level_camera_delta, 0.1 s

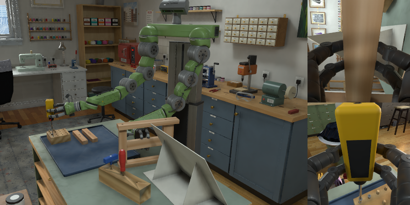R -617 534 1608, -97 18 -16, -16 -1 99, 34, tips 18 -24 145, 18 26 145, -18 26 146, -18 -24 145. L -38 625 1388, 29 -1 -96, -1 100 -1, 42, tips 17 31 144, 18 -27 144, -18 -27 144, -18 31 144. Base. Camera 747, 0 28 96, 100 -2 0

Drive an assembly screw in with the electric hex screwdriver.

R500499499500500500485t501545471i500440450m500439449r500558454 L501503501500500500485t500451474i503558457m503558457r503437458
